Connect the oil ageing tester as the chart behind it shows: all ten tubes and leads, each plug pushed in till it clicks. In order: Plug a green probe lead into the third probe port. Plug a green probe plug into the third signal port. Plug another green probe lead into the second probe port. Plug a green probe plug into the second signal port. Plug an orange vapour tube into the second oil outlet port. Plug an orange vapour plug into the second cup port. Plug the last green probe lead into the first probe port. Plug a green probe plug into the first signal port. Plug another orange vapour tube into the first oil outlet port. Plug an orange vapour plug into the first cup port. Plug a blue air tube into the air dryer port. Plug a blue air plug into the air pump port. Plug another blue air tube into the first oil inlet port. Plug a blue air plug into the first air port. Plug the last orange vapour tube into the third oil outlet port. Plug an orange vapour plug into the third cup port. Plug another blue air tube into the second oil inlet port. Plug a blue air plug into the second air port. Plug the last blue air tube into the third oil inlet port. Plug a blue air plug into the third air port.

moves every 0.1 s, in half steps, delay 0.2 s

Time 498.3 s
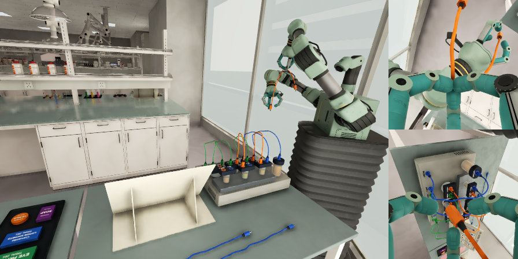C519 R634563561492584446483445418040t500472632i524514633m476514633e687517643 L647502567508591541484542411001t500508633i507495633m492496633e635487485

hold
hold
hold
hold
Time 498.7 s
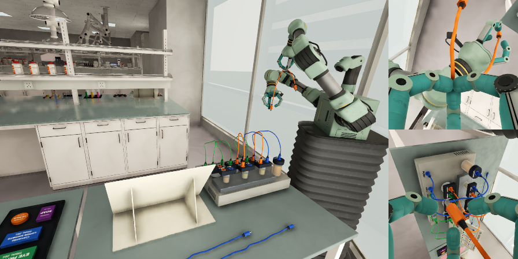C519 R634563561492584446483445418040t500472632i524514633m476514633e687518643 L647501566508591541484542411001t500508633i507495633m492496633e635487485

hold
hold
hold
hold
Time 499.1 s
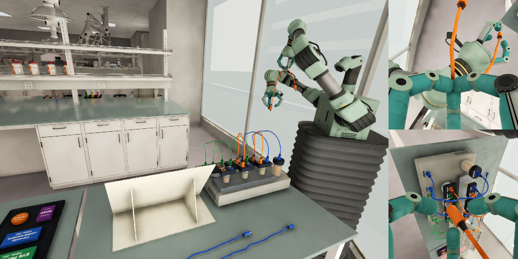C519 R634563561492584446483445418040t500472632i524514633m476514633e687518643 L647501566508591541484542411001t500508633i507495633m492496633e635487485

hold
hold
hold
hold
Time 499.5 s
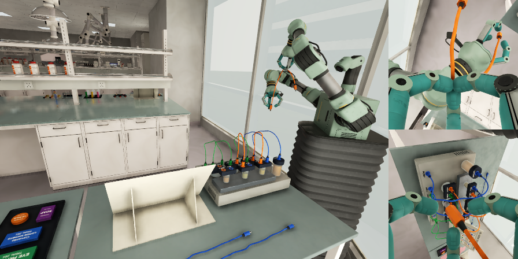C519 R634563561492584446483445418040t500472632i524514633m476514633e687518643 L647501566508591541484542411001t500508633i507495633m492496633e635487485

hold
hold
Rt500506500i496498500m504497500
R502500494
Ri496497500m505497500
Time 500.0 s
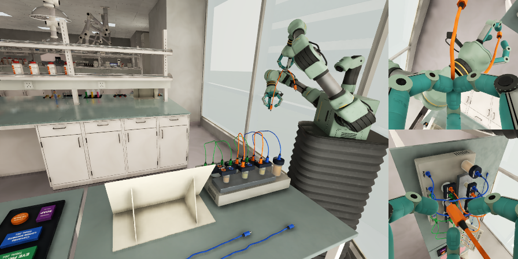C519 R634563561492584446483445418038t500473632i523514633m476514633e687518643 L647501566508591541484542411001t500508633i507495633m492496633e635487485

Rt500503500i496497500m505498500
R502498497i496497500m505498500
Rt500502500i496498500m505497500
Rt500503500i495498500m505497500
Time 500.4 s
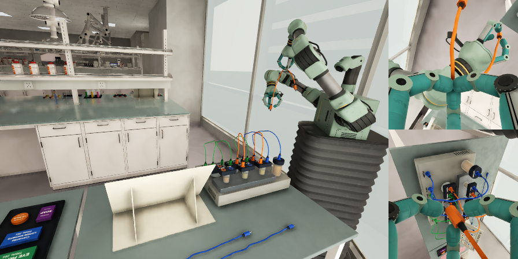C519 R634563561492584446483445418025t500479632i518510633m483510633e687518643 L647501566508591541484542411001t500508633i507495633m492496633e635487485

Rt500504500i495498500m505497500
Rt500504500i496498500m505497500
Rt500504500i498499500m502499500
Rt500504500i500500499m500500499
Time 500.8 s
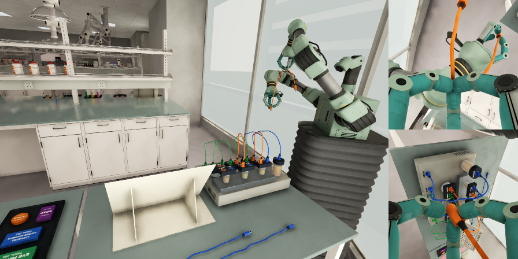C519 R634563561492584446483445418016t500483632i514508633m487507633e687518643 L647501567508591541484542411001t500508633i507495633m492496633e635487485

Rt500504500
Rt500504500
Rt500504500
Rt500505500
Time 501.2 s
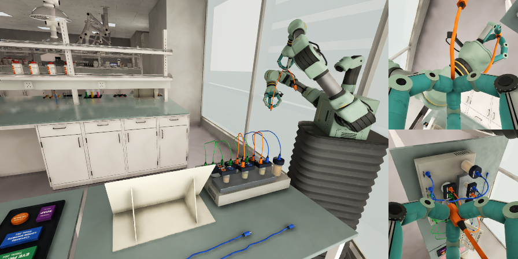C519 R634563561492584446483445418013t500487633i514508633m487507633e687518643 L647501566508591541484542411001t500508633i507495633m492496633e635487485

Rt500505500
Rt500503498i495497497m506497497
Rt500507493i486492490m514492490
Rt500512488i480489483m520489482
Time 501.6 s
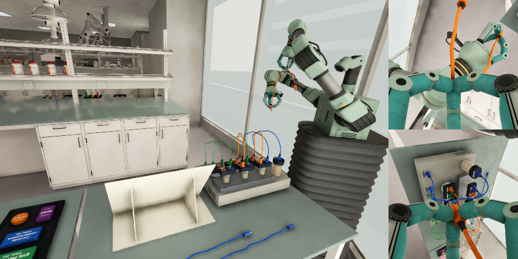C519 R634563561492584446483445418009t500492632i514507632m487507633e687518643 L647501566508591541484542411001t500508633i507495633m492496633e635487485

Rt500511490i481490485m519491484
Rt500503498i492496495m509498495
Rt500490506i506502503m496506504
Rt500483505i515508504m488510503
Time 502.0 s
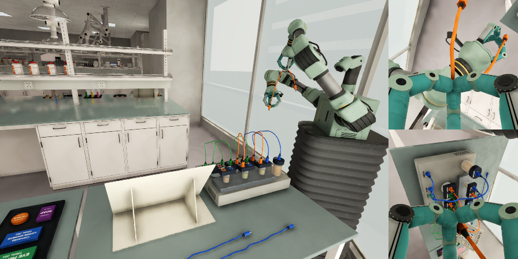C519 R634563561492584446483445418000t500497627i508505628m490500629e687518643 L647501566508591541484542411001t500508633i507495633m492496633e635487485

Rt500483505i512507503m490509502
Rt500489501i506504501m494506501
Rt500495500
hold
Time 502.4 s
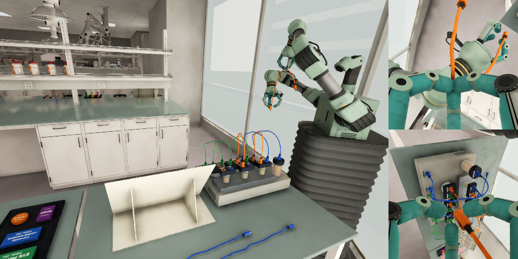C519 R634563561492584446483445418028t500479633i521511632m480510632e687518643 L647501566508591541484542411000t500508633i507495633m492496633e635487485

hold
hold
hold
hold
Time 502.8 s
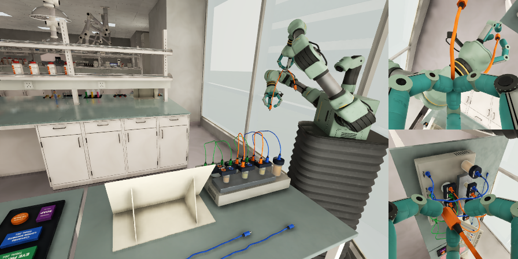C519 R634563561492584446483445418030t500477632i520511632m480511633e687518643 L647501566508591541484542411001t500508633i507495633m492496633e635487485

hold
hold
hold
hold
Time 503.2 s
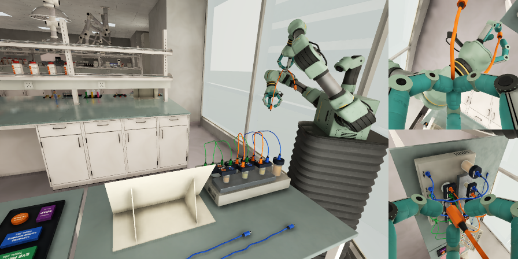C519 R634563561492584446483445418030t500477632i520511632m480511633e687518643 L647501566508591541484542411000t500508633i507495633m492496633e635487485

hold
hold
hold
hold
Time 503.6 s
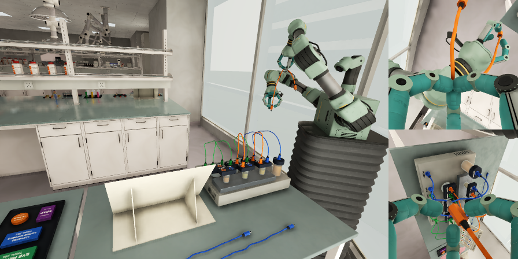C519 R634563561492584446483445418030t500477632i520511632m480511633e687518643 L647501566508591541484542411000t500508633i507495633m492496633e635487485

hold
hold
hold
hold
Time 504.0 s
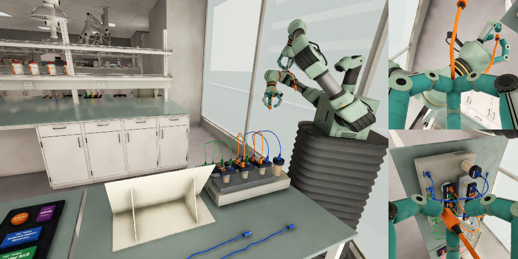C519 R634563561492584446483445418030t500477632i520511632m480511633e687518643 L647501566508591541484542411000t500508633i507495633m492496633e635487485

hold
hold
hold
hold
